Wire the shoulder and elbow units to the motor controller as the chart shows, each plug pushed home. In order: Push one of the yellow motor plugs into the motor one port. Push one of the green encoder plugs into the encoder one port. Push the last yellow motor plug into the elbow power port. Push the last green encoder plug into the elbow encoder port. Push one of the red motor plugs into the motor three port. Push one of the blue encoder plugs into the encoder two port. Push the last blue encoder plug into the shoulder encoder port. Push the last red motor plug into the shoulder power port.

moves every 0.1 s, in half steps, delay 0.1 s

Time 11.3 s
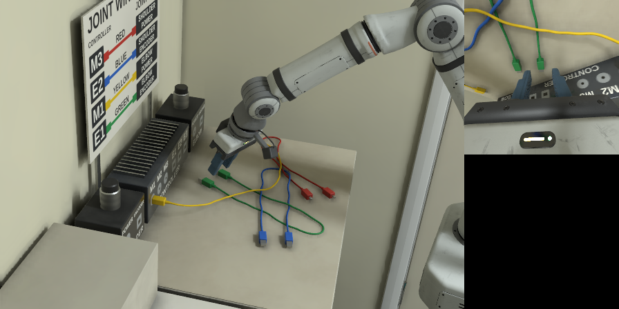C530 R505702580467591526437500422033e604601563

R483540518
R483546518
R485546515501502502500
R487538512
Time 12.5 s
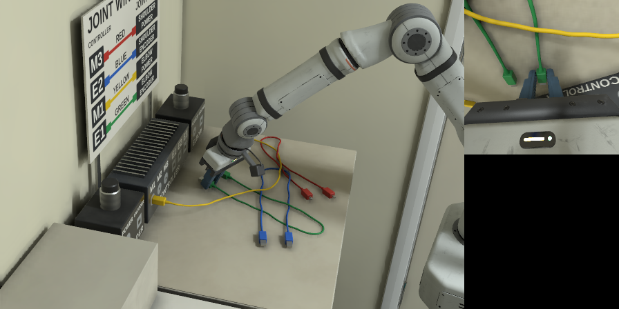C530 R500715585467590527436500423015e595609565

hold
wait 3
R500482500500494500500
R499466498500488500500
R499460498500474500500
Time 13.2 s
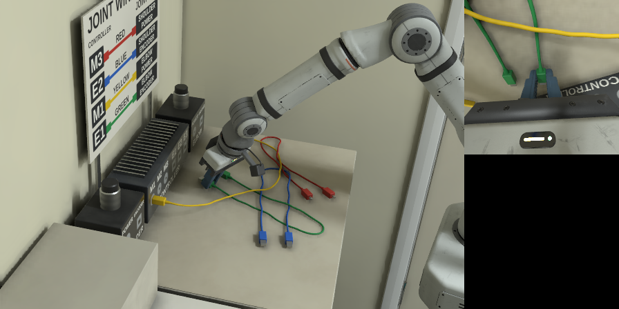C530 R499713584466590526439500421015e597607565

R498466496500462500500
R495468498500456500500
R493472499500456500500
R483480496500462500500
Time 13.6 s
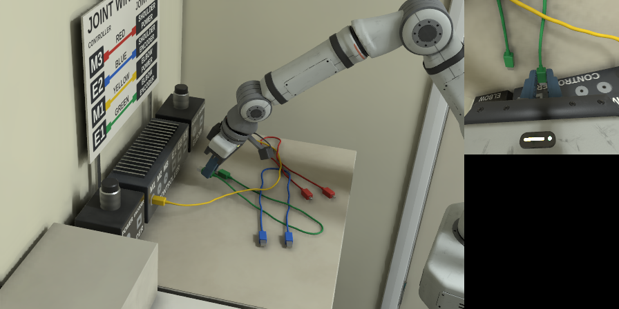C530 R499706584461590518459500409016e600605567

R474490495500472500500
R473504498500484500500
R478512500
R481508501
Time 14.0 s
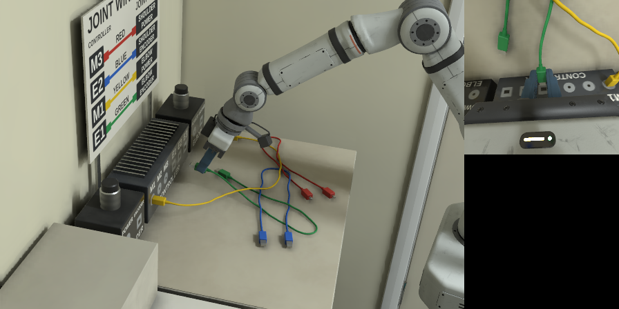C530 R495704583459591509479500402015e599606569

R483502501
R490500502
R498500501
hold
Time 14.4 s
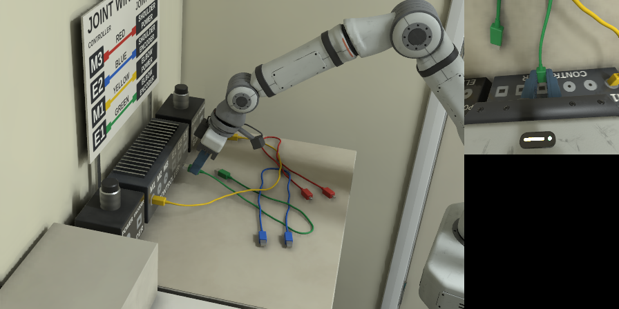C530 R491706583458590509479500402015e596608569

hold
R495500504498500486500
R492500508496500474500
R486502508495500478500
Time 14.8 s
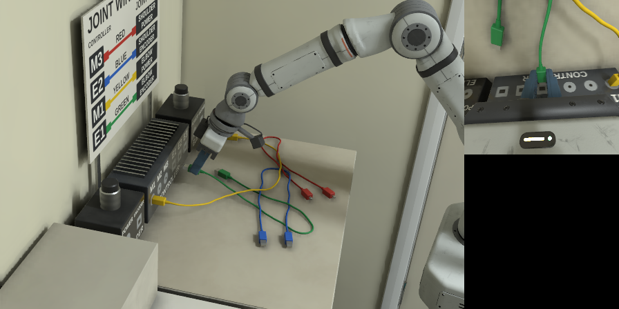C530 R491705584464593508479501402015e593611570

R483500505
R482498503
R480498504
R483500505
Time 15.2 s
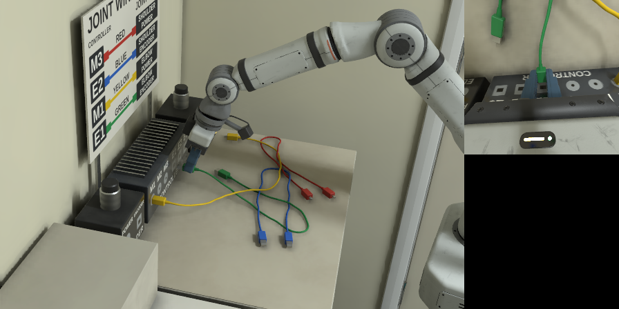C530 R487705585471595507479501402015e590614571

R484500504
R484498504
R480500504
R480500504
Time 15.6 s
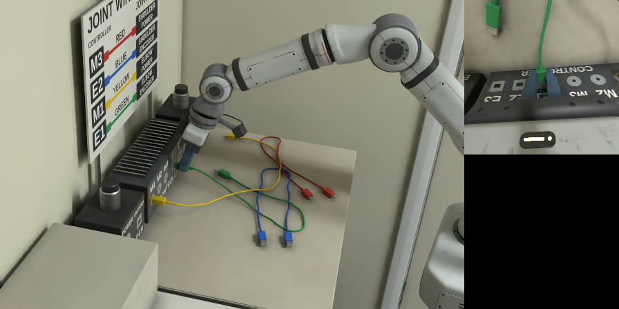C530 R484705586471596507479501402015e587617571

R478500505
R483500505
hold
hold
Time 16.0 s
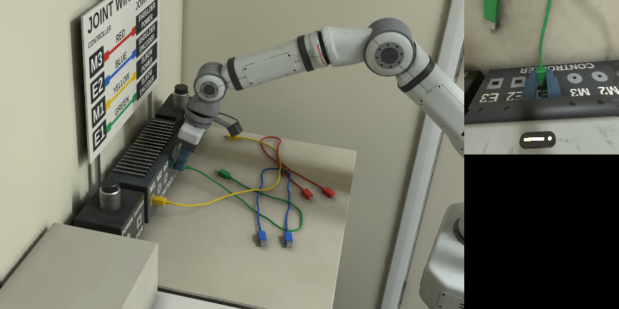C530 R483705586473596506479501402015e585619571

R494502502
R502502499
hold
hold
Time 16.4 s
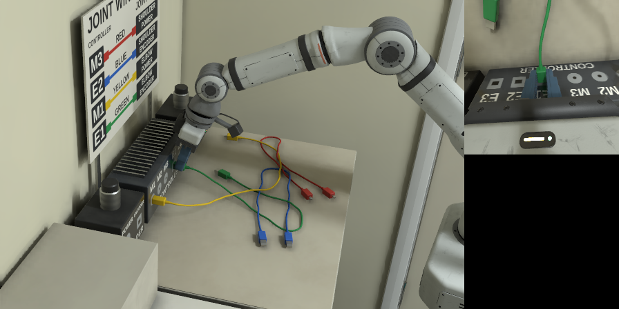C530 R483705586470595507479500402015e586618571

R502500499500500500515
R503500501500500500510
hold
hold
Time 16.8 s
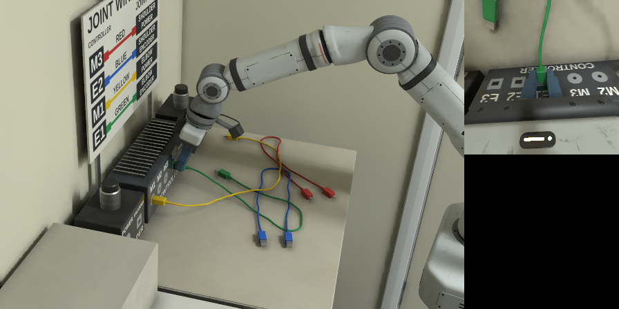C530 R483706586470595507479501402025e587617571

R502496499500500500511
R508478499
R518456501
R536442524501496502500
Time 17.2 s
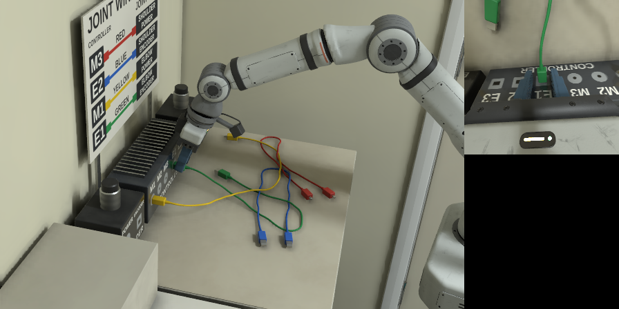C530 R484703586470595507479501402036e589615571

R553442550499492503500
R562460576500490504500
R562482589500488506500
R562498593502488506500
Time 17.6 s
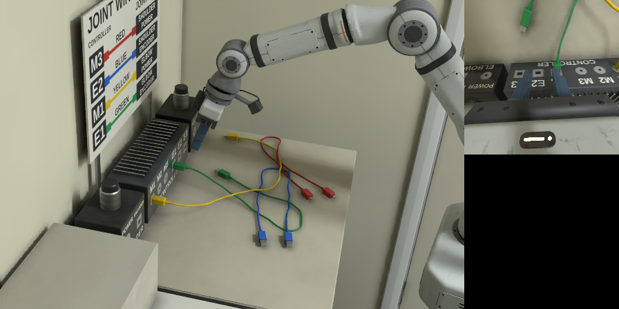C530 R493693595468594505484500401036e598607575

R561500596502488506500
R561500596500488506500
R562500598500488504500
R563502595500488504500
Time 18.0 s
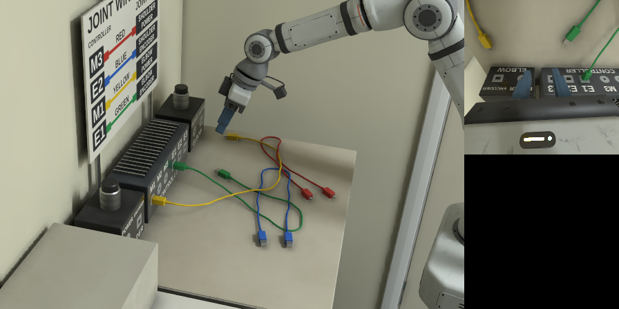C530 R508693619462593502494500400036e609602585

R558506593500488506500
R546520585502490506500
R531534571502492504500
R515538546501494502500
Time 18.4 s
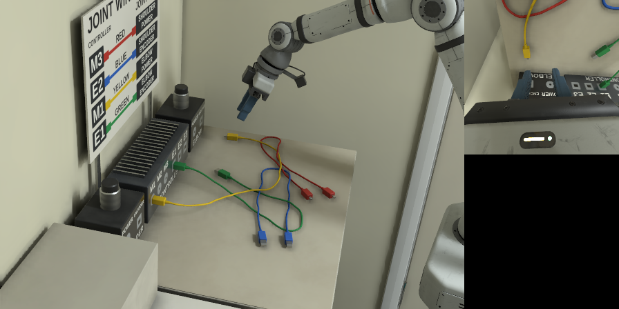C530 R518695636459591499502500400036e613601592

R504528524
R499514507
hold
hold
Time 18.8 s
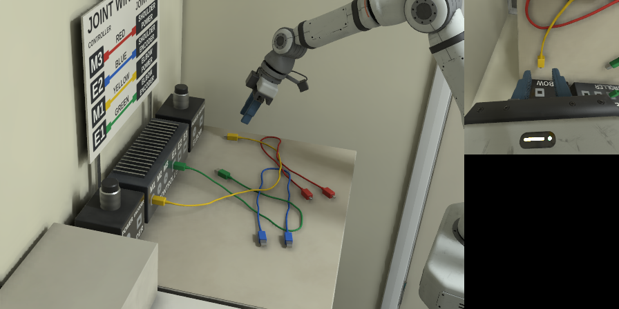C530 R519701642458591498504500400036e611604596

hold
R496510500500504500493
R491524499500508500500
R485538500500512500500
R482544499500514500500
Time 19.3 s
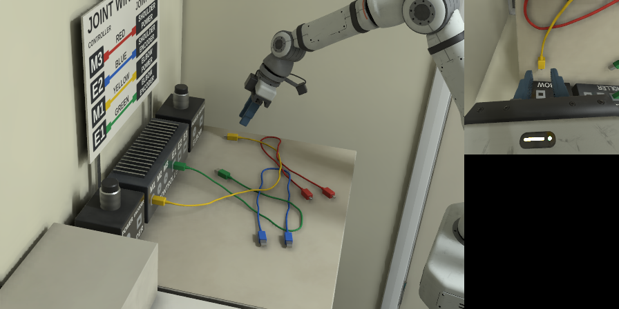C530 R518703642458591500502500400029e610605597

R482546499500512500500
R483540501500508500500
R486530502
R492518501
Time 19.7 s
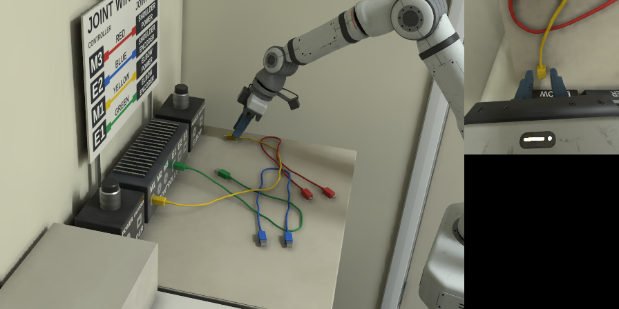C530 R514713642458591503493500400029e604610598

R496508500
hold
hold
R500498500500500500471
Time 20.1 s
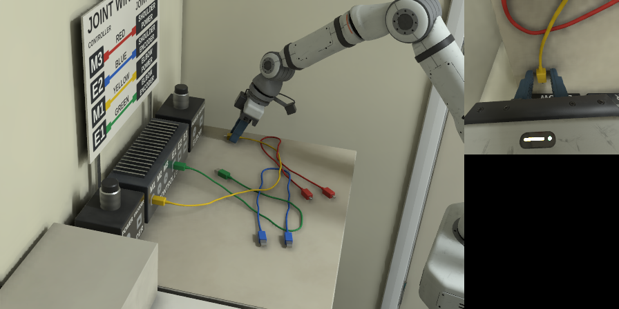C530 R513715642458591503493500400029e603611599

hold
hold
hold
hold
hold
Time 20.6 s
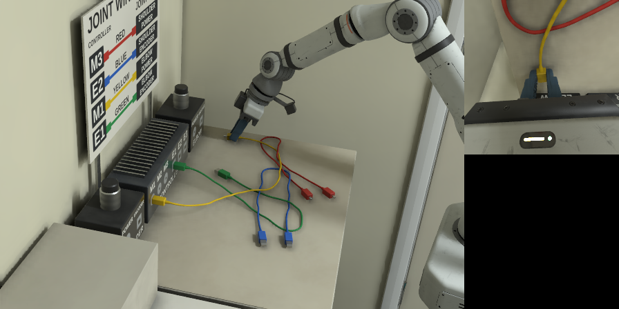C530 R513715642458591503493500400015e603611599

hold
hold
R499474492500502500500
R496448480500504500500
R488422455501510502500
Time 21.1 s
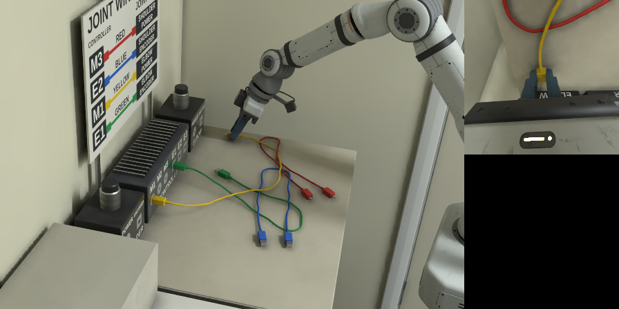C530 R513711641458591504492500400015e604610598

R479422433500516500500
R464462428500516500500
R455510438500512500500
R458534465498508501500
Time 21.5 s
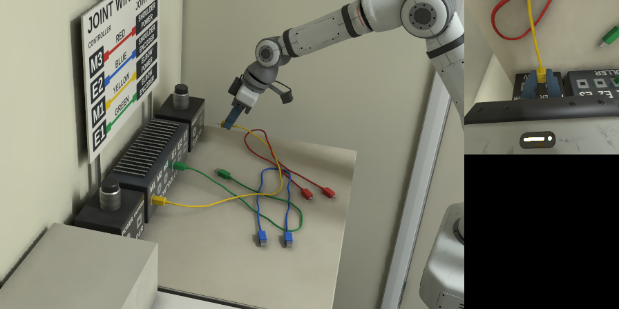C530 R507701628458591508482501402015e607604589

R469526489
R479514502500500500500
R482504503
R490500502
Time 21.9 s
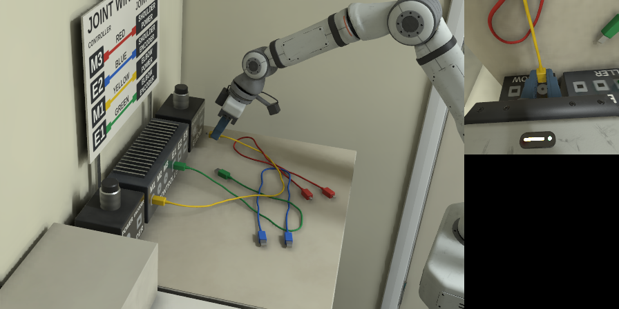C530 R501705626459591509479500402015e601608588

hold
hold
hold
R489500505
R475500508
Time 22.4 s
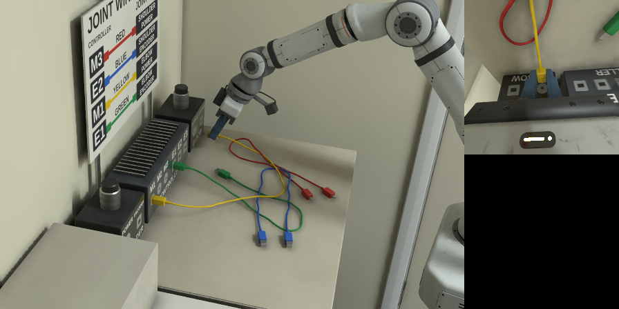C530 R500705626459591509480500402015e600609588

R473502509
R479500507
R484498504
R484500502
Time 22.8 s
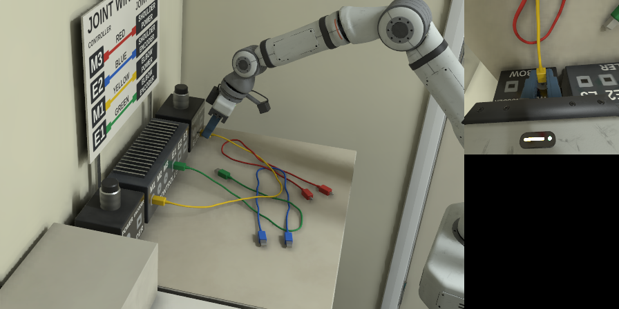C530 R495705627459591509480500402015e597612589

R486498502
R486500502
R482500503
R480500504
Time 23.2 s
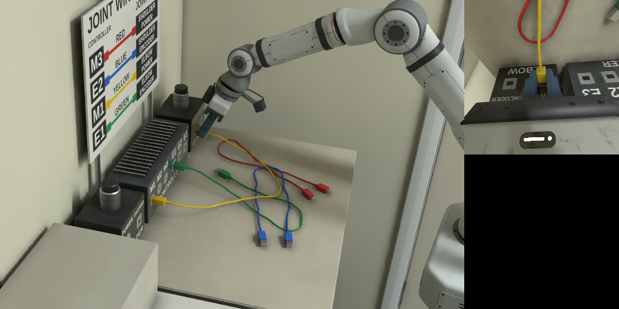C530 R493705628460591509479500402015e594615590

R482500503
hold
hold
hold
hold
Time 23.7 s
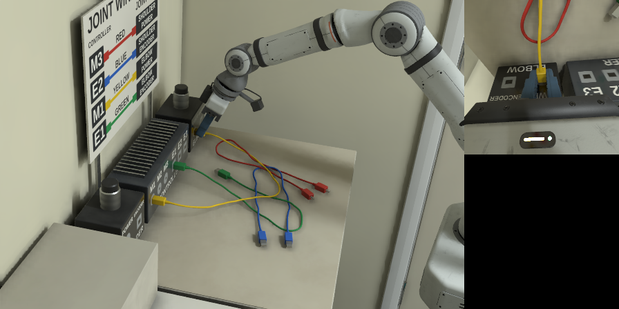C530 R492705628460591509479500402015e594616590

R496500500
R502500499
R504500498
hold
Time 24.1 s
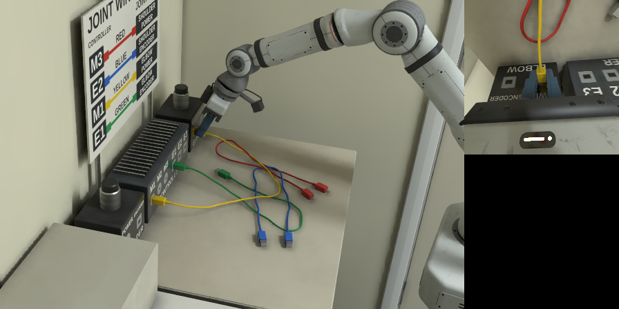C530 R492705628458591509479500402015e595615590

hold
R504498498500500500514
R504498498500500500510
hold
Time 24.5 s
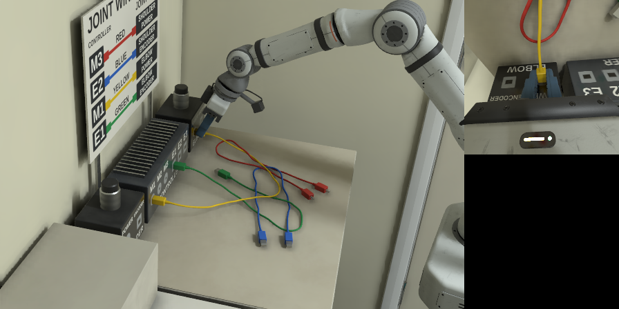C530 R492705628458590509479500402023e595614590

R502500499
R506490498499500498511
R515468494
R530448479500508500500
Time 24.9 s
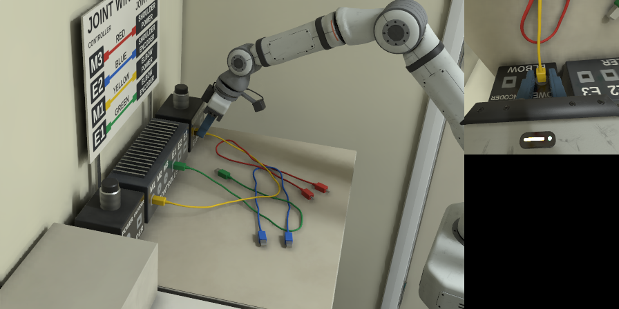C530 R493704628459591509479500402027e595614590

R547438451501520502500
R553448424500530500500
R553472407500534500500
R546494401499536498500
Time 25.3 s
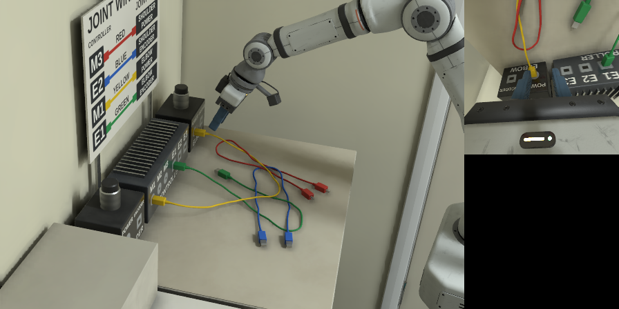C530 R504693613461590517461500408036e608601578

R543502400499536498500
R538512409500534500500
R532528420498530501500
R520536442497522499500
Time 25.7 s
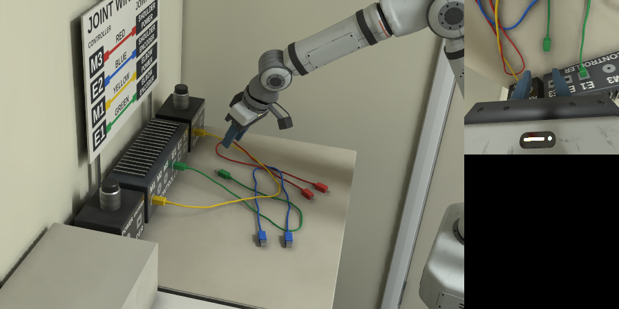C530 R513696594466590526440500420036e613597568

R509534468499512498500
R504524488
R500512496
hold
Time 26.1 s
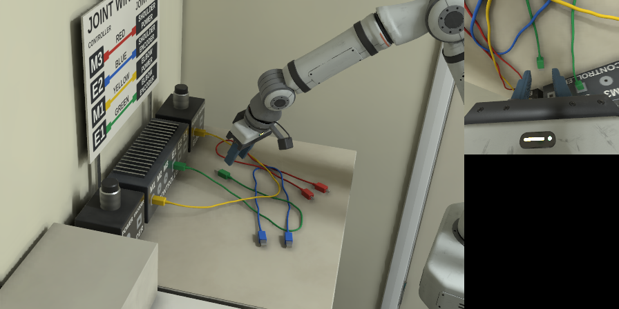C530 R514701590468591527436500424036e610598566

hold
hold
R496510506500502500493
R492522512
R487536516
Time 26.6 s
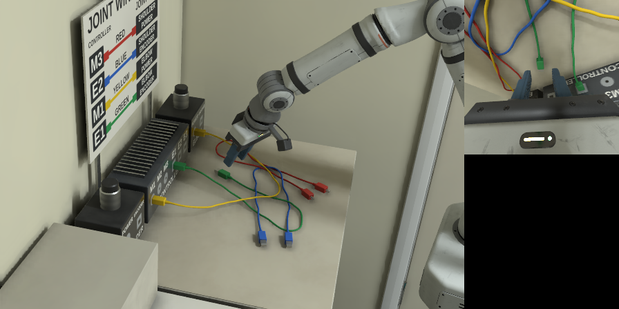C530 R513703591468591528435500424029e609599567

R486544519
R484546519
R485542517
R489532511
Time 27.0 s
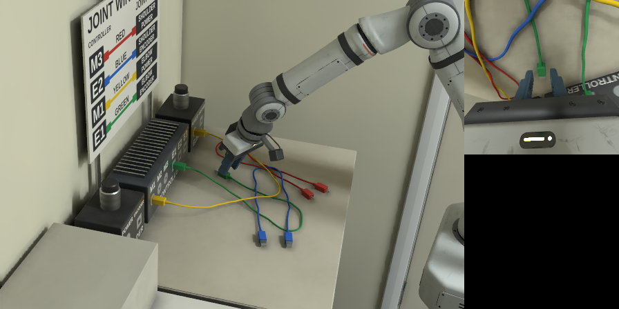C530 R510711594468591528435500424029e603602569

R493518505499500503500
R498508501
R500502500
hold
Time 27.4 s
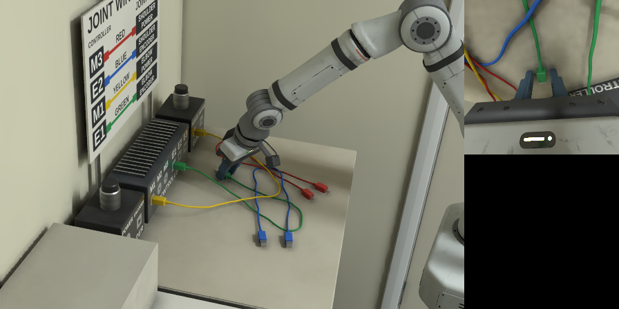C530 R509715595467591527435499424029e600605570

R500500500500500500471
hold
hold
R500498500
hold
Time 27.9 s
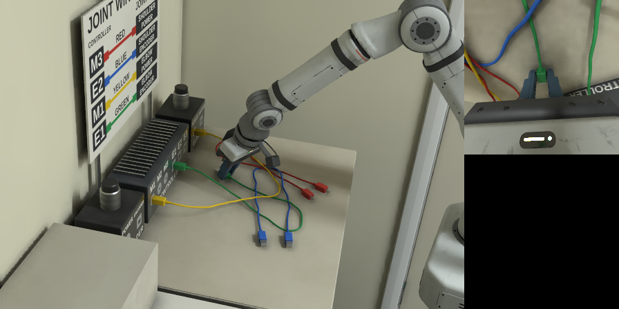C530 R509715595468591527435499424015e600605570

hold
hold
hold
R500478506500498500500
R502456514500494500500
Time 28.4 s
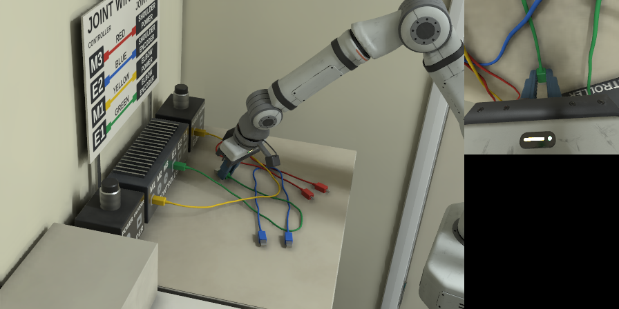C530 R509715595467591527435499424015e600605570

R505434533500486500500
R506428552500476500500
R505438571500472500500
R506460584500474500500
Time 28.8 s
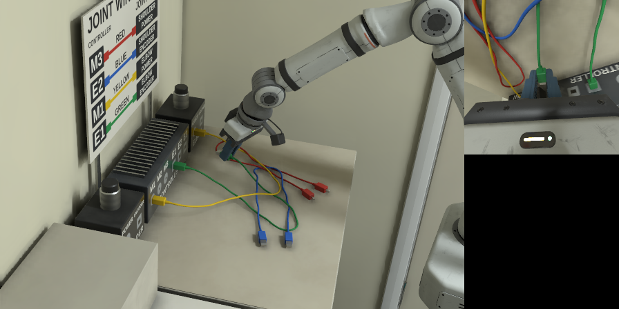C530 R509703602465591524443499418015e607600573

R507484590502474499500
R508498594502472499500
R507506596502472499500
R501514597500472500500
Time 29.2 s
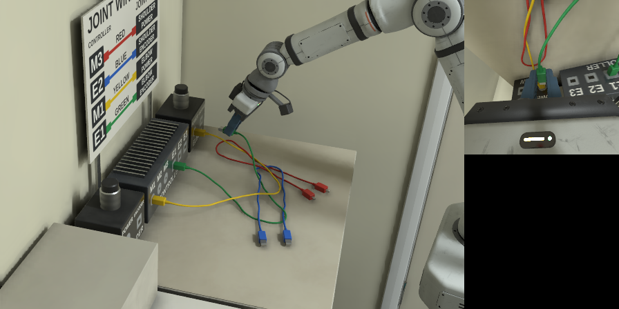C530 R511698623461591515463500407015e609602584

R490524586500476500500
R481532569501482502500
R478528541503490501500
R480520519
